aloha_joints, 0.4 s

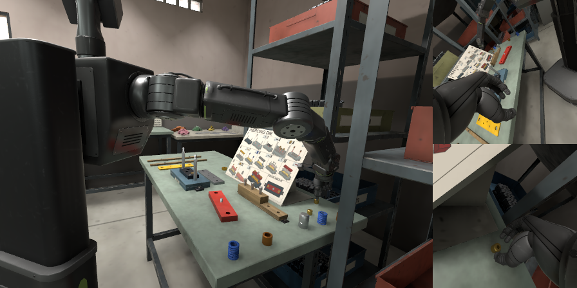R joints 79 74 -118 54 133 -23 -30, 488 -642 34, 0 0 -100, 98 -22 0, 28, tips 12 19 104, 20 60 105, 5 60 105, -8 33 56, -18 33 50. L joints 111 74 -112 109 129 -69 -68, 422 259 230, 3 -1 -100, 8 100 -1, 28, tips 13 -19 104, 21 -59 106, 5 -60 106, -8 -34 56, -18 -33 50. Torso joints 750. Base. Camera -387 -474 372, 94 29 -18, 30 -95 4
[1.942, 1.287, -1.953, 1.908, 2.248, -1.197, -1.193, 0.35, 0.013, -0.019, 0.104, 0.021, -0.059, 0.106, 0.005, -0.060, 0.106, -0.008, -0.034, 0.056, -0.018, -0.033, 0.050, 1.382, 1.300, -2.052, 0.950, 2.313, -0.402, -0.517, 0.35, 0.012, 0.019, 0.104, 0.020, 0.060, 0.105, 0.005, 0.060, 0.105, -0.008, 0.033, 0.056, -0.018, 0.033, 0.050, 0.750, 0.000, 0.000, 0.000]

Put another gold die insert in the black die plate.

[1.942, 1.287, -1.954, 1.908, 2.248, -1.197, -1.193, 0.35, 0.012, -0.019, 0.104, 0.021, -0.059, 0.106, 0.005, -0.060, 0.106, -0.008, -0.034, 0.055, -0.017, -0.033, 0.049, 1.296, 1.272, -2.001, 0.906, 2.388, -0.385, -0.586, 0.35, 0.012, 0.019, 0.104, 0.020, 0.059, 0.105, 0.005, 0.060, 0.105, -0.008, 0.033, 0.056, -0.017, 0.032, 0.050, 0.750, 0.000, 0.000, 0.000]
